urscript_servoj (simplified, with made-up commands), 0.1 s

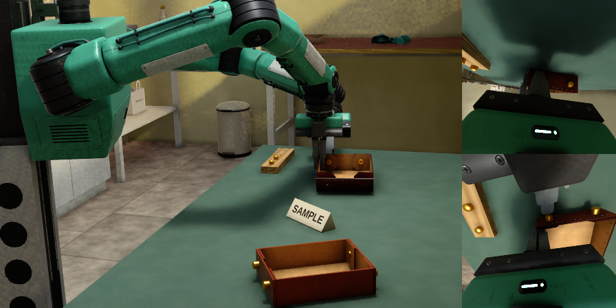R joints 109 8 -126 84 -64 61 162, 618 -4 26, -1 -1 -100, 99 -15 -1, 3. L joints 82 33 -95 82 -52 54 112, 647 42 29, -11 -73 -68, 99 -15 0, 0. Torso joints 571. Base. Camera 419 -1655 503, -1 97 -26, 100 0 -4
right: servoj([1.9022, 0.1354, -2.2030, 1.4620, -1.1223, 1.0717, 2.8241])
right: rq_move(249)
left: servoj([1.4329, 0.5837, -1.6606, 1.4248, -0.9011, 0.9370, 1.9505])
left: rq_move(255)
set_torso([0.571])
set_base([0.000, 0.000, 0.0000])

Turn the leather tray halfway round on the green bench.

right: servoj([1.9009, 0.1428, -2.2041, 1.4657, -1.1244, 1.0656, 2.8231])
right: rq_move(255)
left: servoj([1.4390, 0.6070, -1.6527, 1.4288, -0.8914, 0.9577, 1.9394])
left: rq_move(254)
